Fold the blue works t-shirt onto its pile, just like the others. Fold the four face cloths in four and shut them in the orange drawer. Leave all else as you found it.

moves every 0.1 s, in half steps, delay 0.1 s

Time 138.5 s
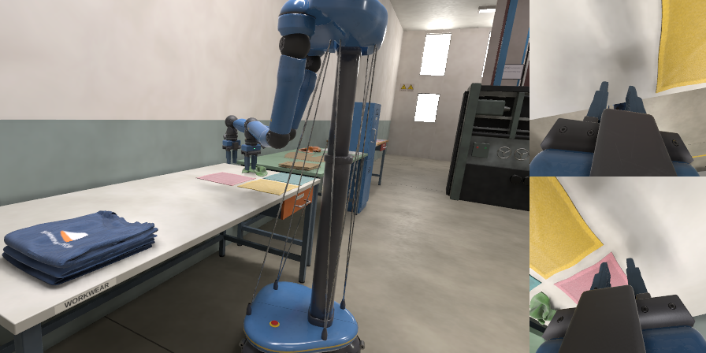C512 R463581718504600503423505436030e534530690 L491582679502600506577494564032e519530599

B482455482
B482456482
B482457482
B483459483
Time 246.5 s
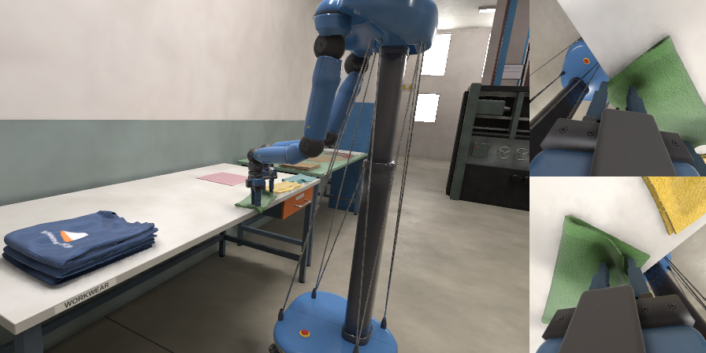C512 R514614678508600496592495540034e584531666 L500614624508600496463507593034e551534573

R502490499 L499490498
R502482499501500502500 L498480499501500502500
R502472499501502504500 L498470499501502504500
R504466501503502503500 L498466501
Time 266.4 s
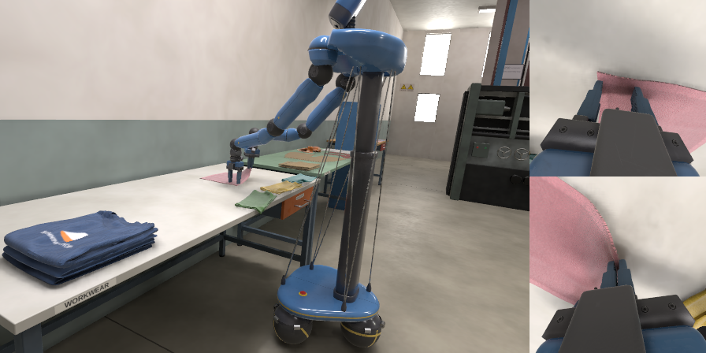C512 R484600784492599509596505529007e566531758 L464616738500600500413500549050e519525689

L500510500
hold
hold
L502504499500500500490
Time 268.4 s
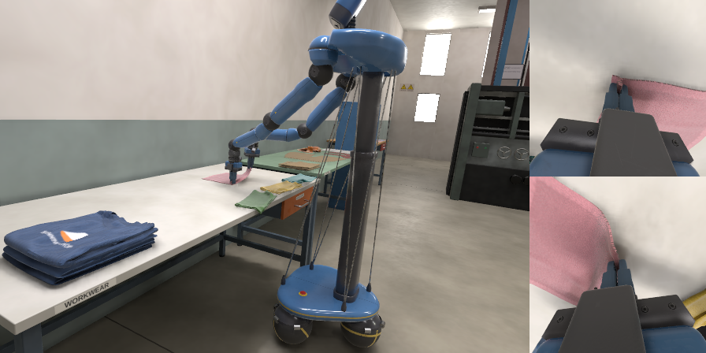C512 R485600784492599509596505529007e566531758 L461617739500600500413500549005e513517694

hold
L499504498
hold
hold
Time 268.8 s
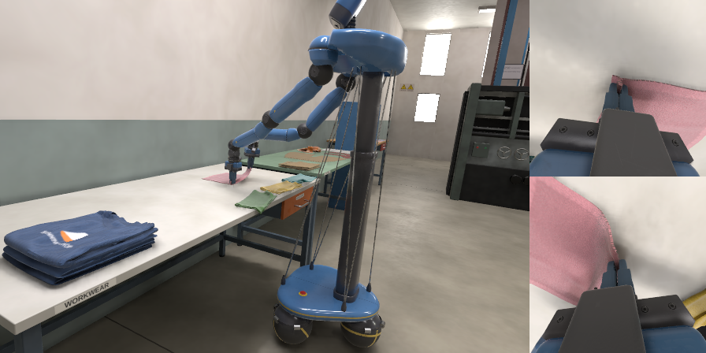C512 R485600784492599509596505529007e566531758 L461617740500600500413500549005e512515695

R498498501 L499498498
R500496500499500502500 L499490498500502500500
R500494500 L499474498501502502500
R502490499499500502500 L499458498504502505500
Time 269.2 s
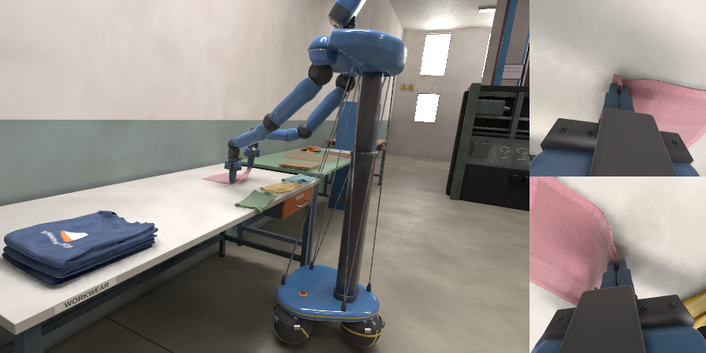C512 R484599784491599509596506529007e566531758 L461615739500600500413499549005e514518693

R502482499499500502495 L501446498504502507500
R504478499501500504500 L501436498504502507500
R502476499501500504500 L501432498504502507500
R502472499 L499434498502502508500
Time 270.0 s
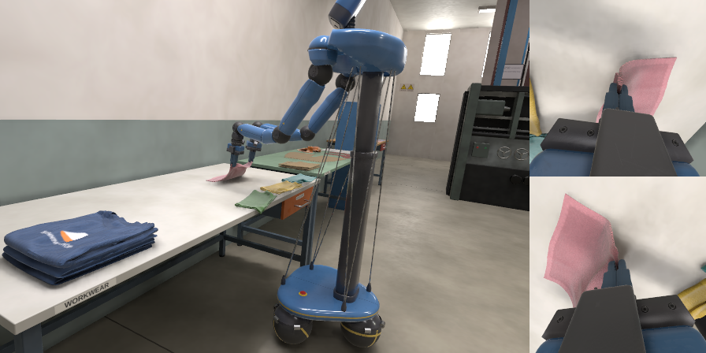C512 R485588784485598509595511529005e570534757 L461588739488599507415487551005e527533682

R514436492502500506500 L514428492505502509500
R518434491502500506500 L518430489502502508500
R520432488502500506500 L520434488503502510500
R522434488502500508500 L522438488505504509500
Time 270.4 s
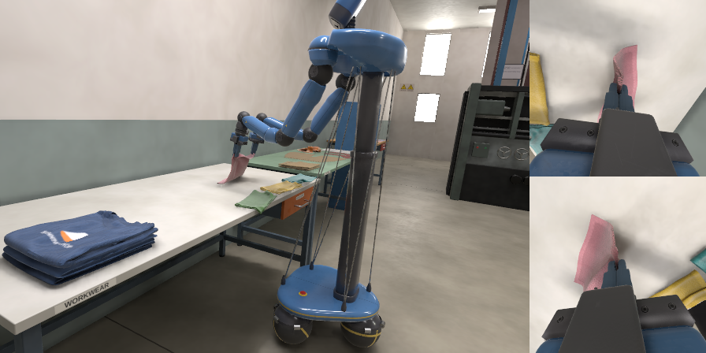C512 R489573782481597511594515529005e574536756 L464572737482598510417479552005e531536679

R525438487504500507500 L523442485505504509500
R527444484504500507500 L525448485503502510500
R529456484504500507500 L529458484503502510500
R531462483504500507500 L531464483505504509500
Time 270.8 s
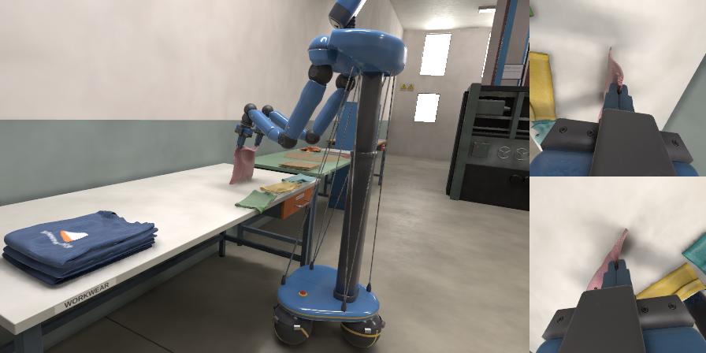C512 R494560779475596514593520530004e578539754 L469560733475596513420472553005e536539677

R538468481504500507500 L536468480505504509500
R544470478503500510500 L543470476503502510500
R550472472503500510500 L553472473503502510500
R557474468505500509500 L558472470505504509500
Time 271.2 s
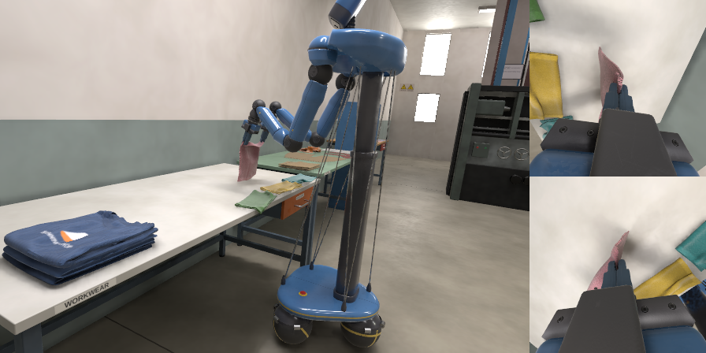C512 R503553774469594516592525530004e585542751 L478553728469593517423464553005e542542672

R563478466505500509500 L563476466505504509500
R565482464505500509500 L567482465503502510500
R559486467504500507500 L559488467502502508500
R551490474504500507500 L550492472502502506500
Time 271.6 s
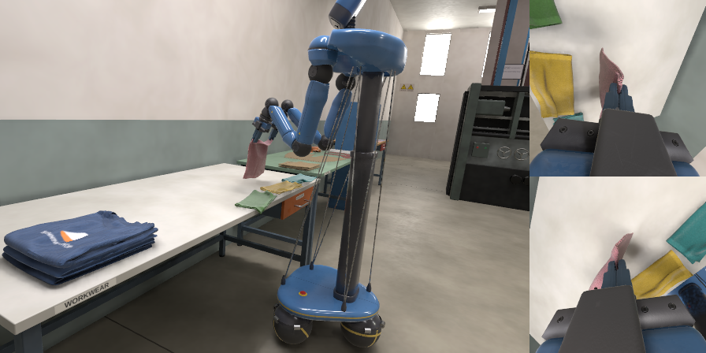C512 R517549767463591520590530531004e598546747 L492548721462590520427457554005e553546663

R535496482 L535496482501502504500
R520498488501500502500 L520498490
R509500493 L507500496501500502500
hold
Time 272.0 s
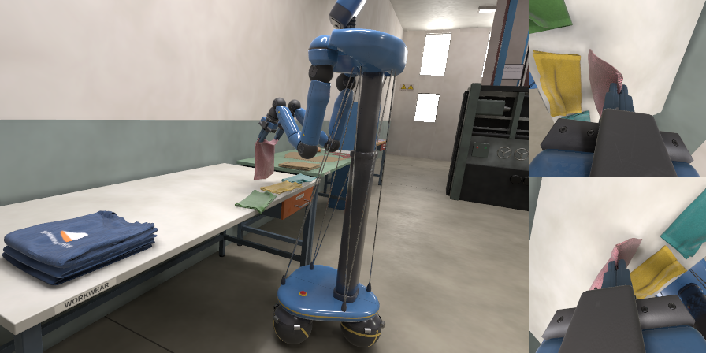C512 R524547763461589522589532532004e607547745 L499547717460589522429455554005e559547657

L500500500
R500498500501500502500
R500498500
hold
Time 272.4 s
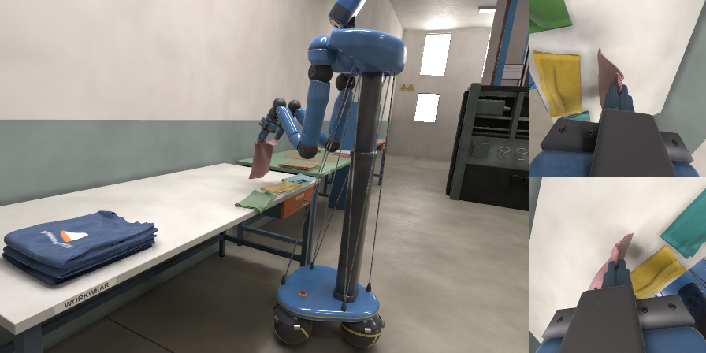C512 R524548763460589522589532532004e607547745 L499548717460589522429455554005e559548656

hold
hold
hold
hold
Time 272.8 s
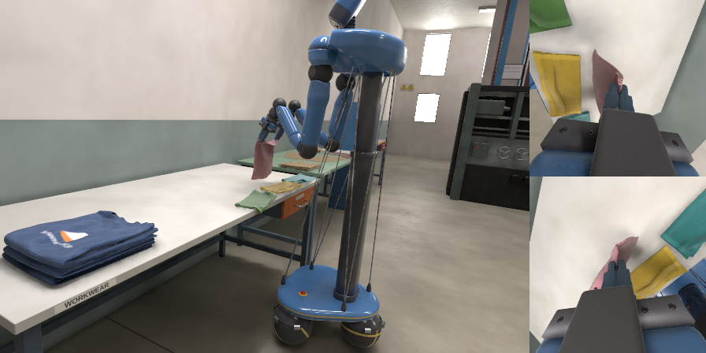C512 R523548763460589522589532532004e607547745 L499548717460589522429455554005e559547656

hold
hold
hold
R500500500
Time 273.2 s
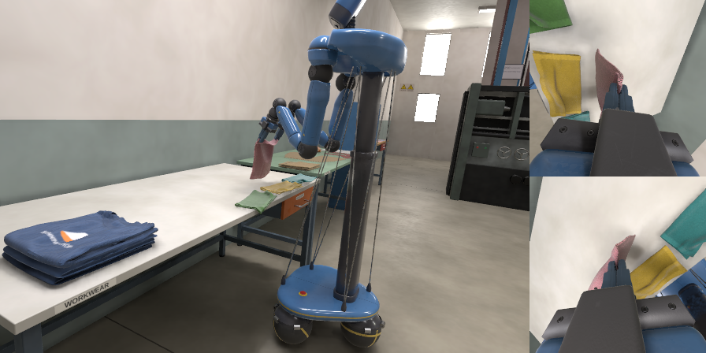C512 R524548763460589522589532532004e607547745 L499548717460589522429455554005e559547656

hold
hold
hold
hold
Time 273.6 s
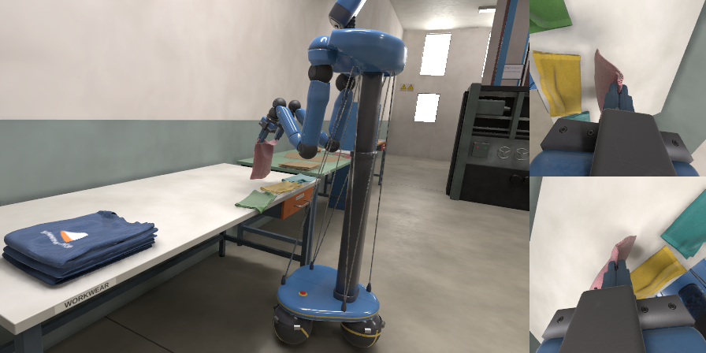C512 R523548763460589522589532532004e607547745 L499548717460589522429455554005e559547656

hold
hold
hold
hold
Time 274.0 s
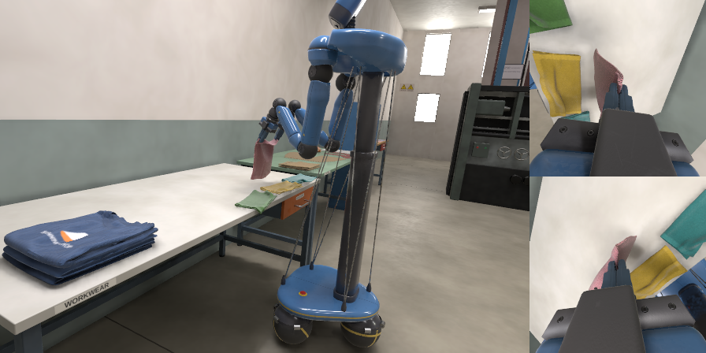C512 R523548763460589522589532532004e607547745 L499548717460589522429455554005e559547656

hold
hold
hold
B500501500
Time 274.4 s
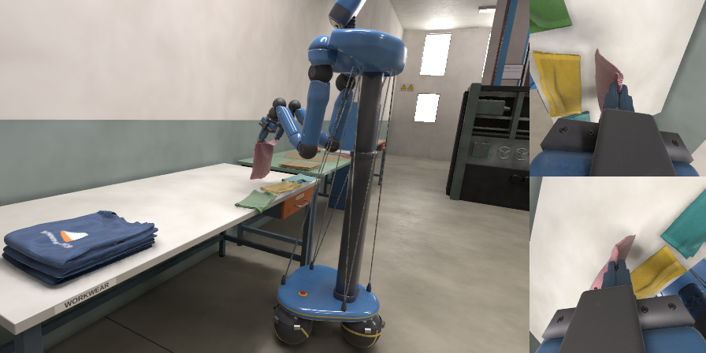C512 R523548763460589522589532532004e607547745 L499548717460589522429455554005e559547656

B499504500
B498508500
B497512500
B497516500
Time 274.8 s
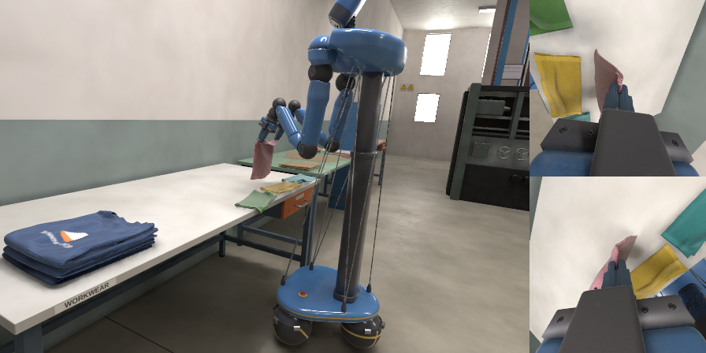C512 R523548761460589521589532532004e607547743 L498548715460589521429455554005e559547655

B496520500
B494524500
B493527500
B493530500
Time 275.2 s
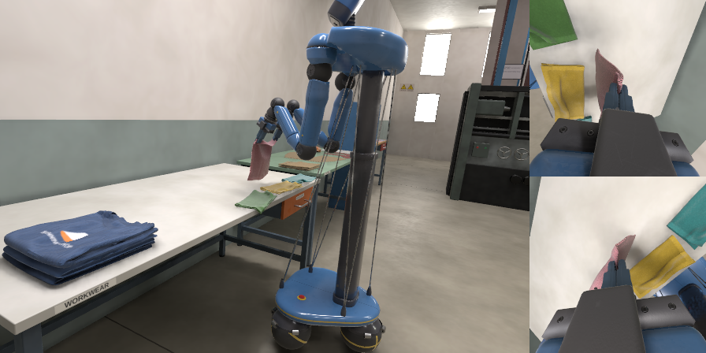C512 R520548752460589522589532532004e604547735 L495548706460589521429455554005e556547646

B493534500
B491538500
B491540500
B490543500
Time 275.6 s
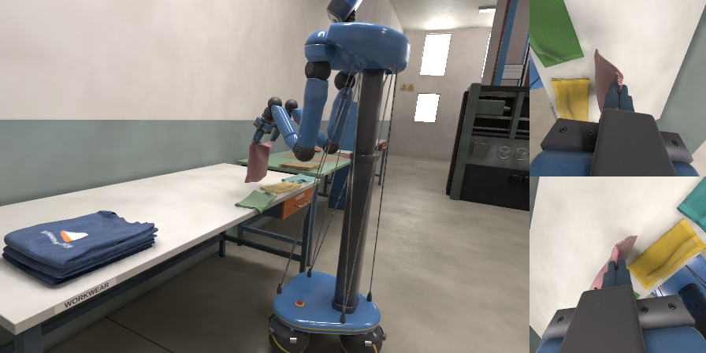C512 R516548736460589522589532532004e600547720 L491548691460589521429455554005e552547632

B490545500
B489548500
B489550500
B488551500
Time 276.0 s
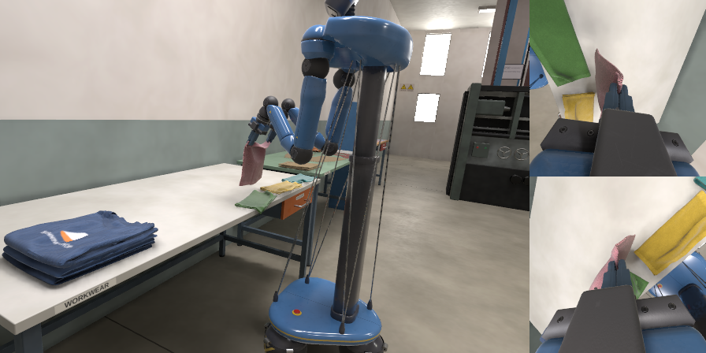C512 R510548716460589522589532532004e594547700 L485548670460589522429455554005e547547612

B488552500
B487554500
B487555500
B487555500
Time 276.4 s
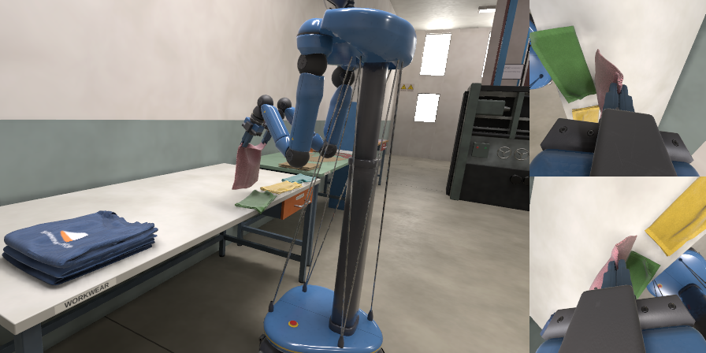C512 R503548693460589522589532532004e588547678 L479548647460589522429455554005e540547589

B488555500
B488555500
B488554500
B487553500
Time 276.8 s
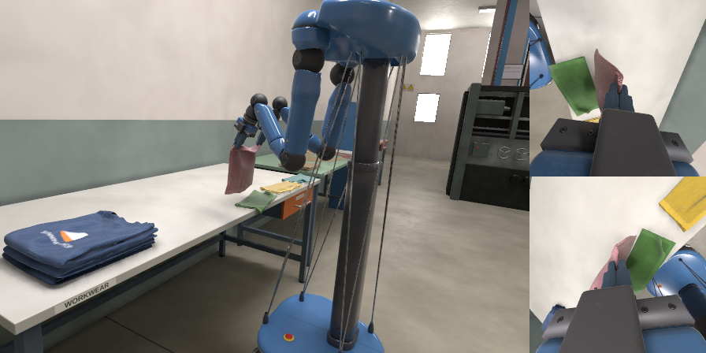C512 R496548669460589522589532532004e581547654 L472548623460589522429455554005e533547565

B488553501
B488552501
B489550500
B489547500
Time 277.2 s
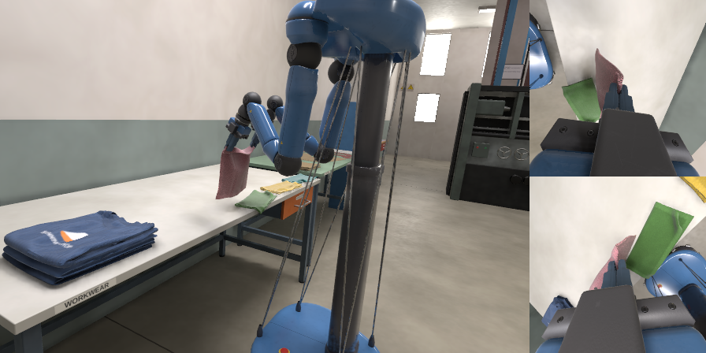C512 R490548646460589522589532532004e574547631 L465548600460589522429455554005e526547542

B490545500
B490543500
B490541500
B491537500
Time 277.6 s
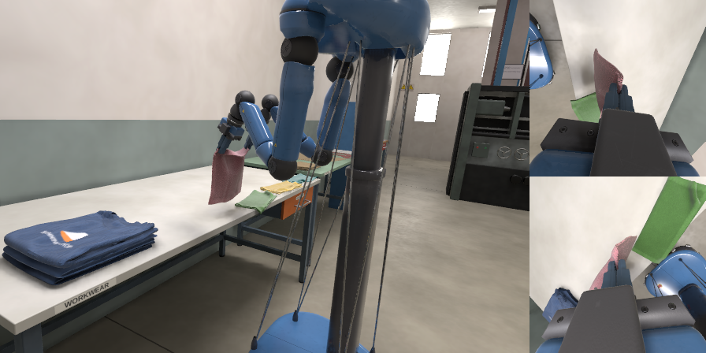C512 R484548627460589522589532532004e569547611 L459548581460589522429455554005e521547522

B492534500
B493531500
B494528500
B495524500
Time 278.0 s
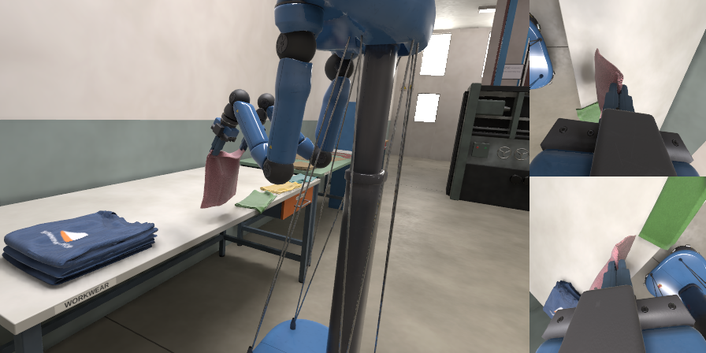C512 R480548612460589522589532532004e564547595 L456548566460589522429455554005e517547507

B495520500
B496516500
B497512500
B498508500
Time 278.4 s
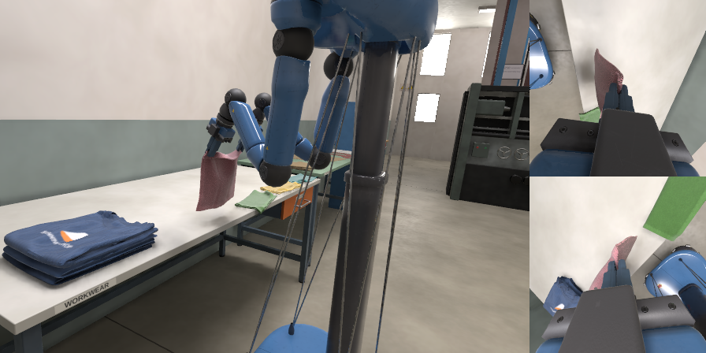C512 R478548604460589522589532532004e562547586 L453548558460589522429455554005e514548498

R501500504 B499504500
hold
hold
hold
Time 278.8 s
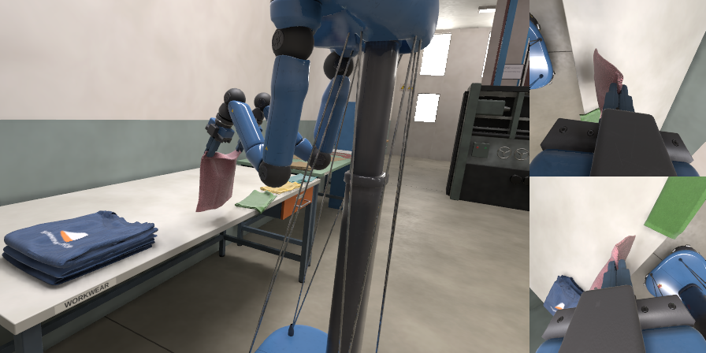C512 R477548602460589522589532532004e561547584 L453548556460589522429455554005e513547496

hold
hold
hold
hold
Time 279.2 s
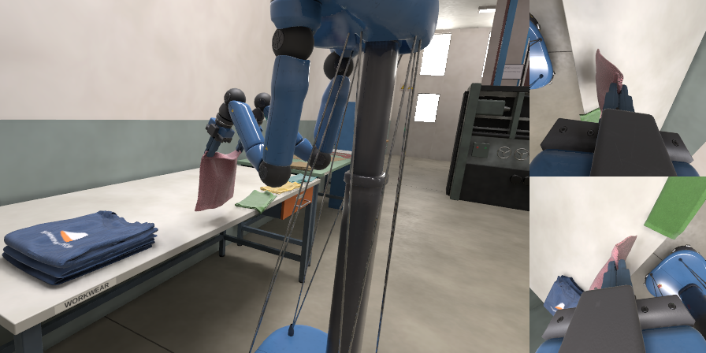C512 R478548602460589522589532532004e561547584 L453548557460589522429455554005e513547496

hold
hold
hold
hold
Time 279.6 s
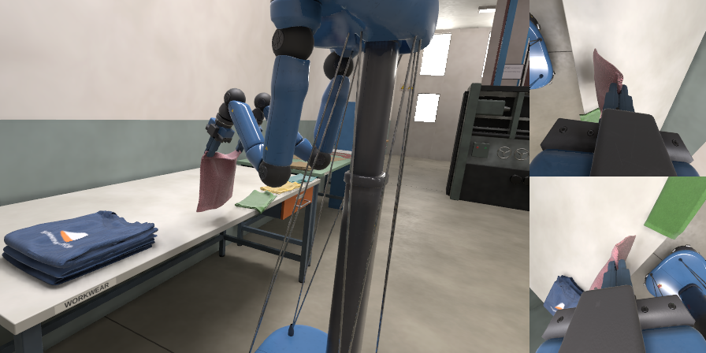C512 R478548603460589522589532532004e561547584 L453548557460589522429455554005e513547496

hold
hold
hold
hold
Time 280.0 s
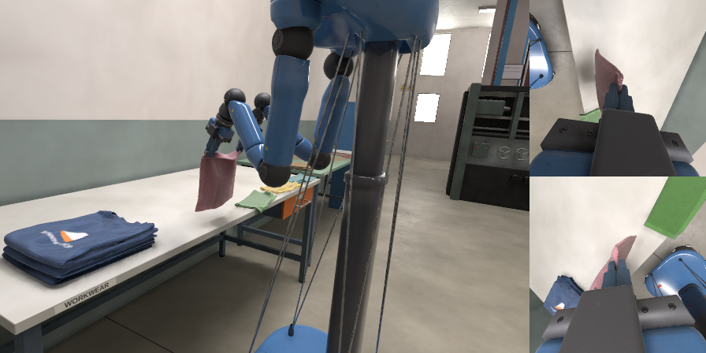C512 R478548602460589522589532532004e561547584 L453548557460589522429455554005e513547496

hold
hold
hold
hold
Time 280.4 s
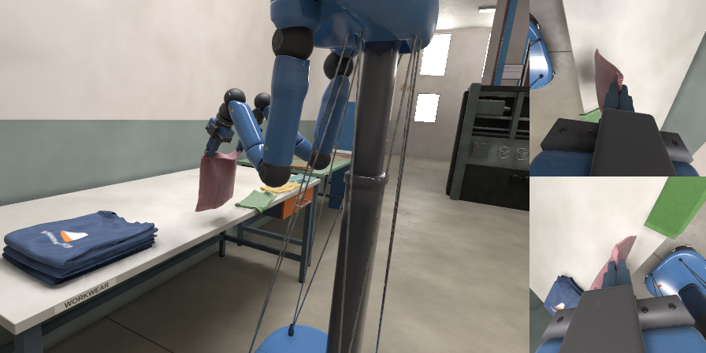C512 R478548603460589522589532532004e561547584 L453548557460589522429455554005e513547496

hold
R505500496 L505500496
R515502494 L514502492
R527504486 L525504487
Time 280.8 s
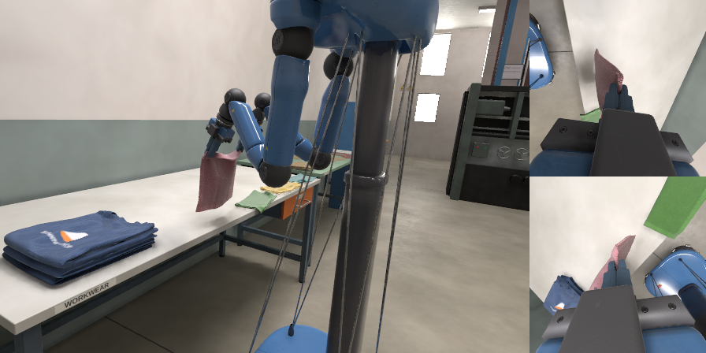C512 R478548602460589522589532532004e562547584 L454548556460589522429455554005e514548496

R538508481 L536508480
R549514476 L549514474
R556520470 L556520470499500498500
R558526470499498498500 L558526470
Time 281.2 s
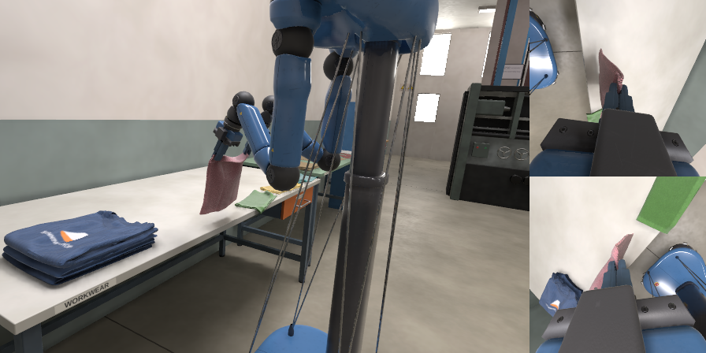C512 R487550598460589522589532532004e571548583 L462550551460589522429455554005e519548488

R557532472 L556532470499500498500
R553538473497500497500 L552538471499500496500
R547542475496500495500 L547542475498500492500
R540546479493500491500 L540548479495500491500
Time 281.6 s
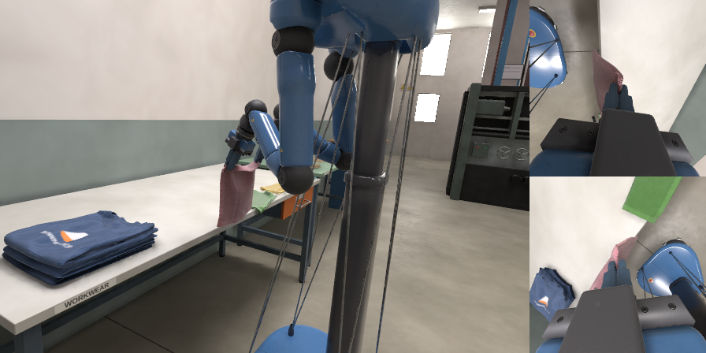C512 R499558591462590521590530532004e588546585 L474558545462590520428457554005e527546473

R533552483492500488500 L533552483494498487500
R514552492492500488500 L515550494494498487500
R496548501495500489500 L497548503495498489500
R484542509495500491500 L484542509497498490500
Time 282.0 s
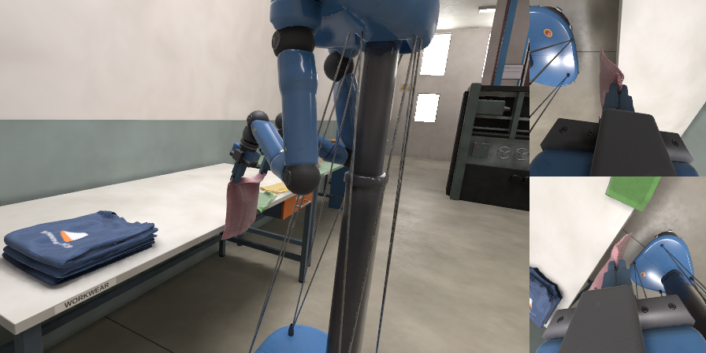C512 R504569588470594516592524531004e596544586 L479569542470594516424466555005e530544466

R477534513495500491500 L476536511497498490500
R469526517496500493500 L469526515495498491500
R466522520496500493500 L465520518496498493500
R459518524496500495500 L458516522496498495500
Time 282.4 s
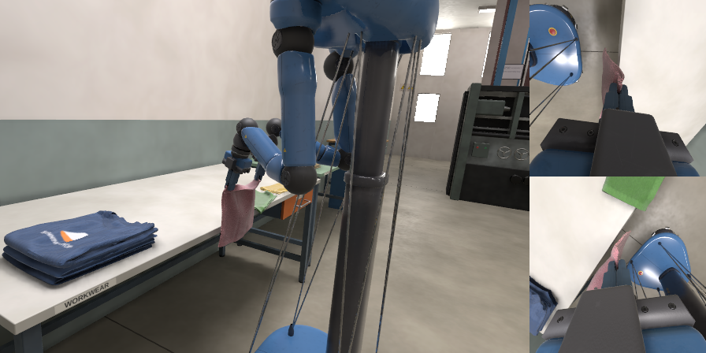C512 R499576591476596513593520530004e590546584 L474576545476596513421473554005e529546473

R453514525498500494500 L453514525496498495500
R447512527498500494500 L448512529498500494500
R445512527498500494500 L444512530498500494500
R444512530498500494500 L444512530496498495500
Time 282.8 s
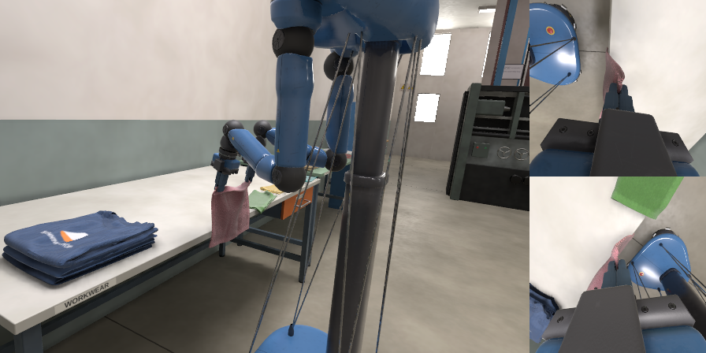C512 R488580597480597511594516530004e577548583 L463580551480597511419477554005e523548484

R444512530499500496500 L444512530497498497500
R446512529497500497500 L446514529499500496500
R448514529497500497500 L447514527499500496500
R449516526499500496500 L449516526
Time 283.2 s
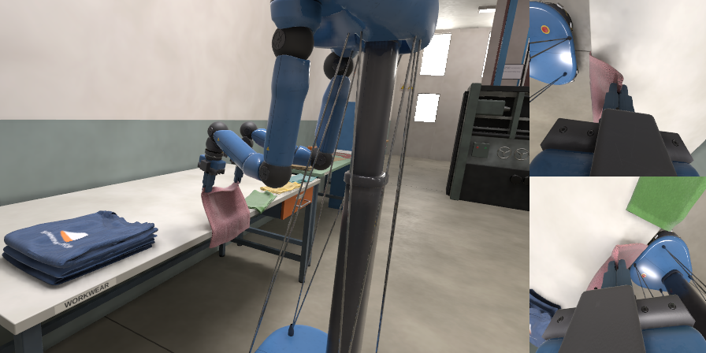C512 R476583604483598509595514529004e563548585 L451583557484598509418481554005e514548495

R451516526 L449516526499498498500
R449516526499500498500 L449516526499498496500
R449516526499500496500 L449518526
R449518526 L449518526498500499500
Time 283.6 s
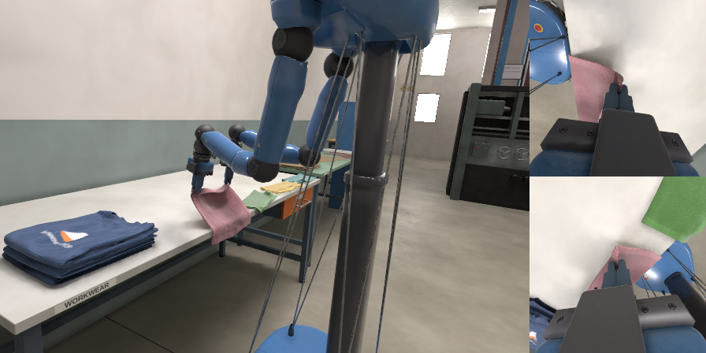C512 R465587610485599508595512529004e551546588 L439587563486599508417483554005e505546503

R449518526499500498500 L449518526498500499500
R453518525 L451516526499498498500
R457516524 L455516525499498498500
R464512520499500498500 L462514521
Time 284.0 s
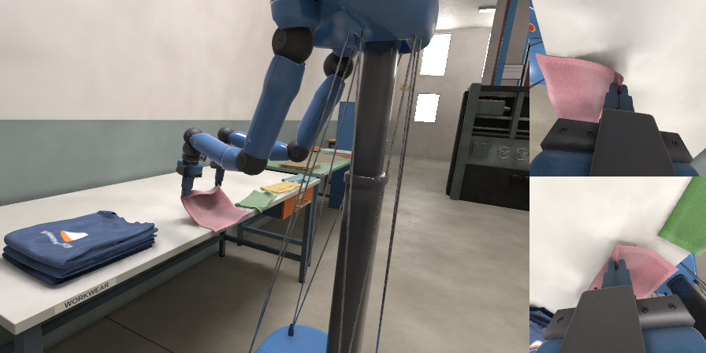C512 R454591616487599507595510529004e540542591 L428591569487599507417485553005e496542511

R473510514 L471510516
R482506509 L482506509
R489502505 L489502505
hold
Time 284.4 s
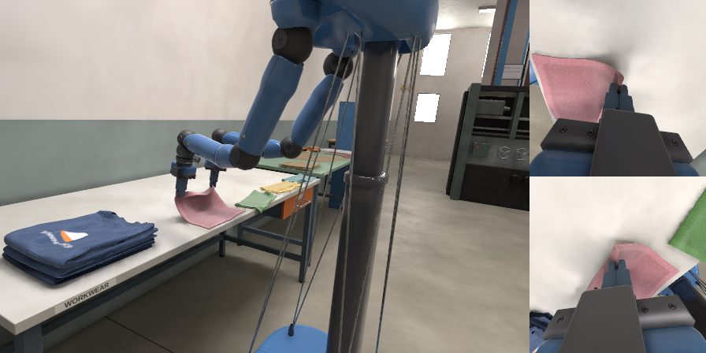C512 R448593619488599507595510529004e533539594 L423594573487599507417486553005e490539515

R500500500 L500498500499500498500
hold
hold
hold
hold
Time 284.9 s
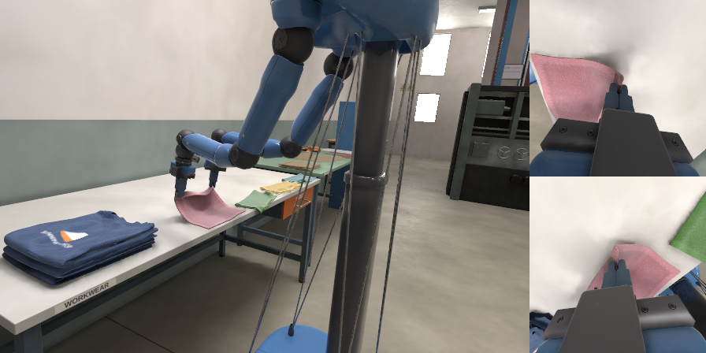C512 R448593619487599507595510529004e532539594 L422593573488599507417486553005e489539516

L502500499
hold
L502498499
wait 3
R496506501 L496508501500498500500
